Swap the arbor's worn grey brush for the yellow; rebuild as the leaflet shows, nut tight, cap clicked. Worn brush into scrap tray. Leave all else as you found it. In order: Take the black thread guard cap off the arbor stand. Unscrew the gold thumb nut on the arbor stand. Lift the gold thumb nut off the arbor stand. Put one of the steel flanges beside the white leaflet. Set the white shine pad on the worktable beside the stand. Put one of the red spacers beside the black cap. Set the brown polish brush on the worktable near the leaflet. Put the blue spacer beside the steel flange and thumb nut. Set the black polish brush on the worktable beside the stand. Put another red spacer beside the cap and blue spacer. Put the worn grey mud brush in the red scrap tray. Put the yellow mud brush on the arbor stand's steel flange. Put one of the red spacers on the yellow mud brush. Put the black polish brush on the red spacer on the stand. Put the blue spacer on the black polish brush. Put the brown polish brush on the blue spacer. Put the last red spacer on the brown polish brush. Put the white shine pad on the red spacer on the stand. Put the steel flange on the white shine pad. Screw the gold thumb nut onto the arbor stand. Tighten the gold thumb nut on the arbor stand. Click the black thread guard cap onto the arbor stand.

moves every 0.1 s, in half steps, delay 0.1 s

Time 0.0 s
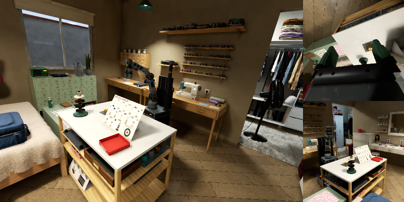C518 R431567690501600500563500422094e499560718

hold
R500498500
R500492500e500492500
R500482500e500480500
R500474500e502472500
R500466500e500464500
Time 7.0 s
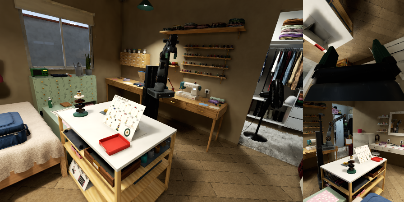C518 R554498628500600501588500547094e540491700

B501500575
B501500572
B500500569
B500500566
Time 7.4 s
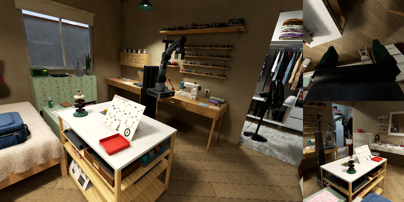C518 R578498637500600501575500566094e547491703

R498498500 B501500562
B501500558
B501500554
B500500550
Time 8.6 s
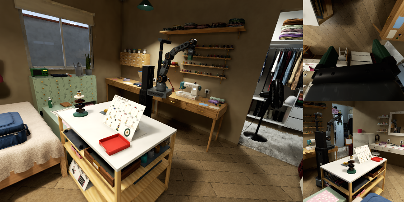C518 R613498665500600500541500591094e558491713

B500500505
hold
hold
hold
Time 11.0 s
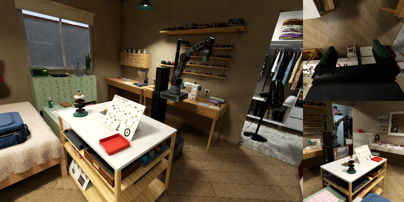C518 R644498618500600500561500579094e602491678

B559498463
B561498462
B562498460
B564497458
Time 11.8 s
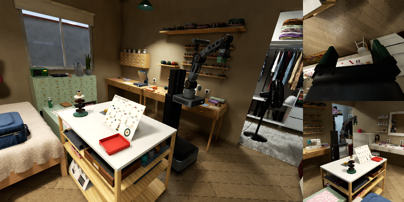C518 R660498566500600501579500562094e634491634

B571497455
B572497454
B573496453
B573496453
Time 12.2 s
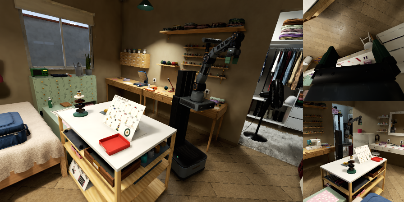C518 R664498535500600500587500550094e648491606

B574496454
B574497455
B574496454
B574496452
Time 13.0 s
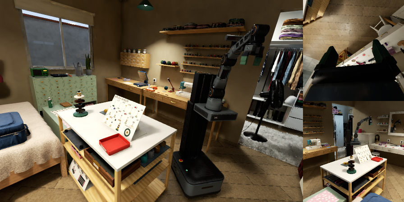C518 R656498469500600500598500522094e662491542

B572496455
B572497457
B571497457
B569497457
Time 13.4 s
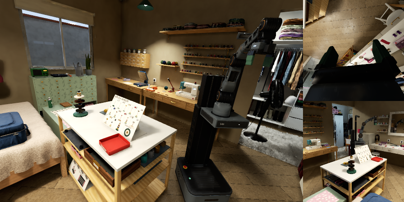C518 R645498439500600500600500507094e661491510

B567497458
B566497459
B565497460
B564498462
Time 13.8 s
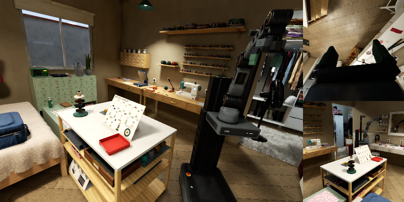C518 R630498412500600500600500493094e657491480

B562498464
B559498463
B557498464
B555498466
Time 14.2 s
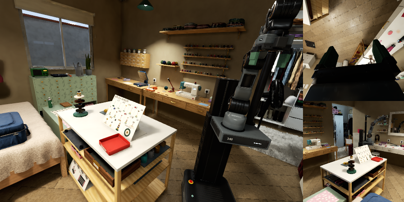C518 R615498389500600500598500481094e649491454

B553498468
B551499469
B549499471
B545499471
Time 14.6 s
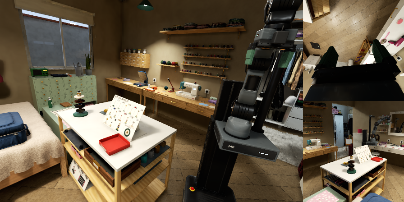C518 R599498372500600500596500470094e640491432

B542499473
B540499476
B538499477
B535499479
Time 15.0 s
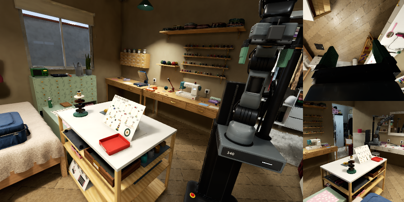C518 R584498359500600500593500462094e631491415

B531499481
B528500483
R502500500 B525500485
B522500486
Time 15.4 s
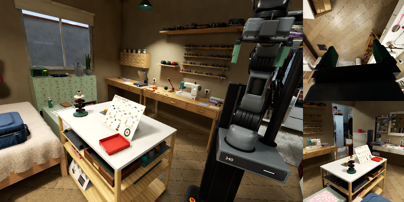C518 R573498350501600500590500456094e623491403

B519500488
B515500490
B512500491
B509500492
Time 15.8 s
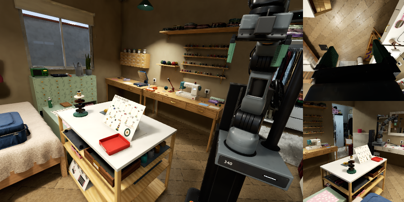C518 R566498344501600500588500453094e618491396

B506500495
hold
hold
hold
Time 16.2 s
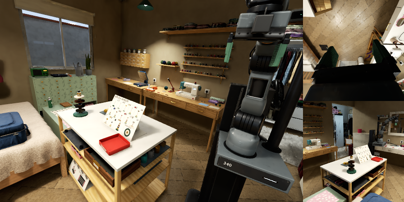C518 R564498343501600500588500452094e617491394

hold
hold
B501500500
B503500498
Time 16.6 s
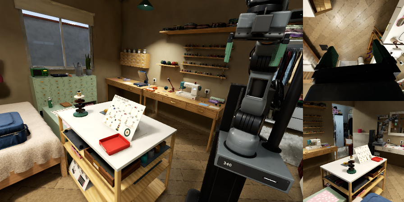C518 R564498343500600500588500452094e617491394

B506500496
B509500493
B513500491
B516500489
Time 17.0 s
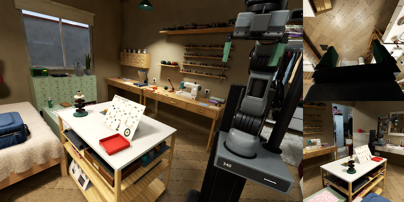C518 R562498342500600500587500451094e615491392

B520500487
B523500485
B526500483
B529500480
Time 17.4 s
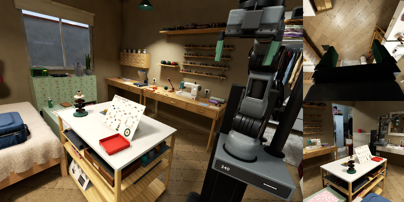C518 R554498338500600500585500447094e610491386

B532499477
B535499475
R498500500 B538499475
B542499473
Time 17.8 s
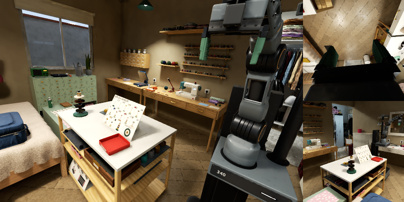C518 R542498332500600500581500441094e600491376

B544499469
B547499467
B549498465
B552498463
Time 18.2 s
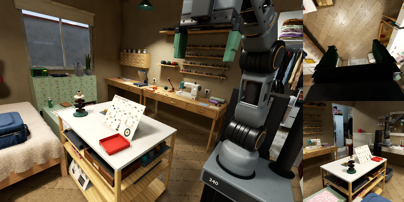C518 R523498324501600500575500434094e586491362

B554498463
B557498462
B558498459
B560498458
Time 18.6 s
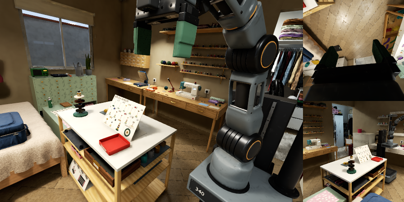C518 R500498318500600500567500426094e566491349

B563497456
B565497455
B566497455
R500500502 B567497454
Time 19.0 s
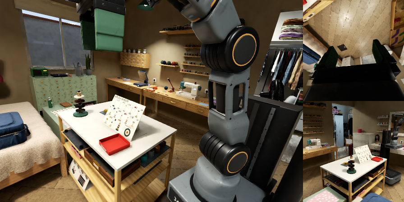C518 R472498314500600500556500417094e542491336

B568497452
B570497452
B571496451
B572496450
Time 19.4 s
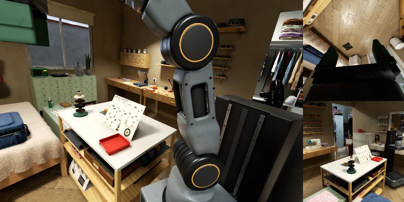C518 R441498314500600500543500410094e514491325

B573496451
B574496451
B574496449
B574496449
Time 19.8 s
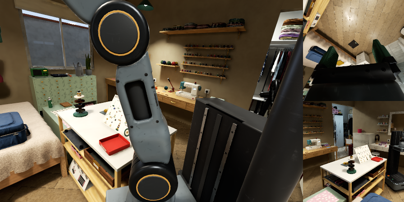C518 R409498320500600500528500404094e482491319

B574496449
B574496450
B574496450
B574496449
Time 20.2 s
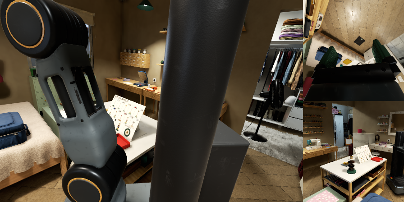C518 R377498331500600500512500401094e449491318

R500500502 B573496450
B572496451
B572496452
B572497453
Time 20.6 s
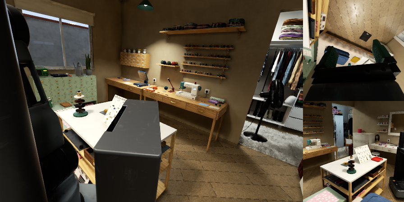C518 R348498347500600500495500400094e417491322

B570497454
B568497454
B567497454
B566497456
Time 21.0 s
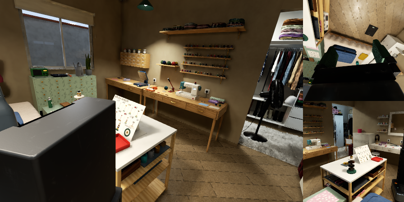C518 R323498366500600500480500402094e387491331

B565497457
B563497459
B561498460
B559498462
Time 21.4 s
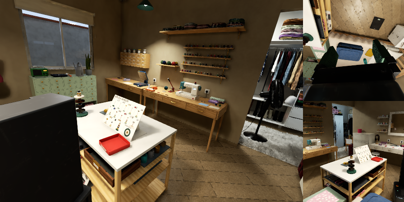C518 R302498387500600500466500406094e361491343

B556498462
B554498463
B552498465
B550498467
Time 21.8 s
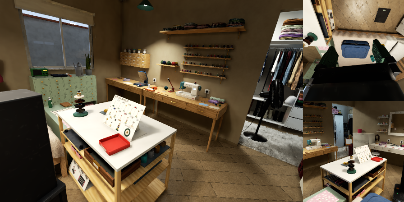C518 R287498407500600499455500411094e339491357

B547499469
B544499472
B541499473
B539499474
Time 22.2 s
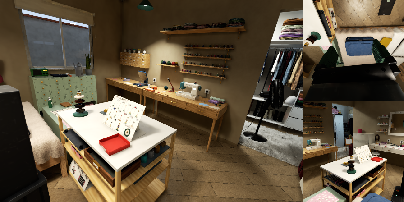C518 R276498426500600499446500416094e323491370

R500500500 B536499476
B533499478
B530499481
B527500483
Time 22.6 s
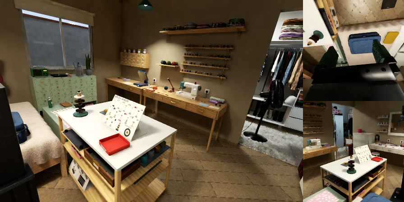C518 R269498441500600499439500421094e312491381

R500500498 B523500486
B520500487
B517500488
B513500490
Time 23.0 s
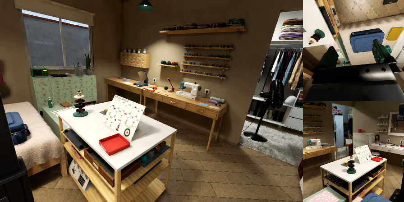C518 R265498450500600499436500423094e304491389

B510500491
B507500493
B504500496
hold
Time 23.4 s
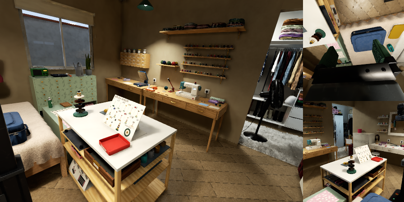C518 R263498455500600499434500425094e301491392

hold
hold
hold
hold
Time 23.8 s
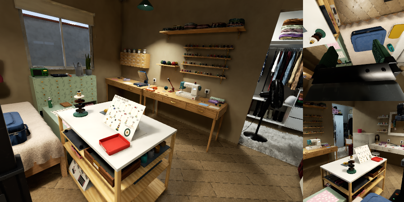C518 R263498455500600499434500425094e301491393

B501500497
B503500491
B506500484
B508500477
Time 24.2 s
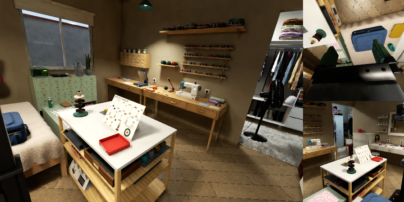C518 R264498457500600500432500426094e301491393

R500500502 B510500471
B512500465
B514499459
B516499453
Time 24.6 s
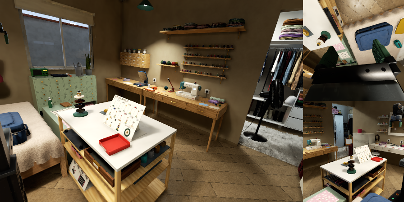C518 R270498466500600500425500433094e300491398

B518499449
B519499444
R502500500 B521499439
B522499434
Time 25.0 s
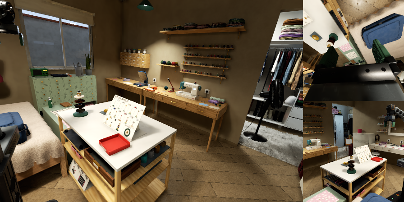C518 R282498479500600499415500447094e301491407

B524498431
B525498427
B526498425
B526498423
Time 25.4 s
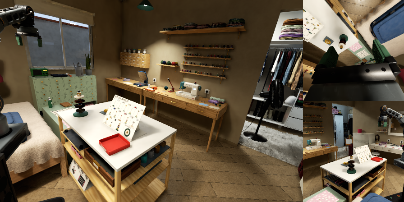C518 R301498493500600499406500467094e303491419

R502500500 B527498421
B528498420
B528498418
B527497417
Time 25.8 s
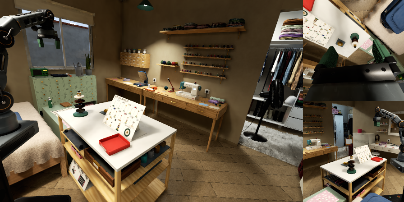C518 R325498504500600500400500491094e308491431

B527497418
B527497421
B527498424
B527498425
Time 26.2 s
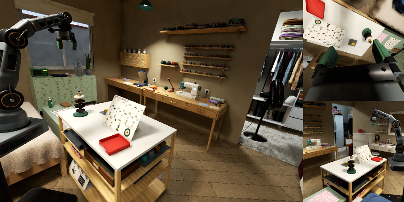C518 R352498508500600500401500517094e317491442

B526498425
B524498427
R500500500 B523498432
B522498436
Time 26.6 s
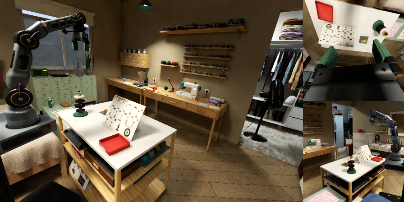C518 R376498506499600500408500539094e328491450

B520498440
B518498445
B517498450
B515498456
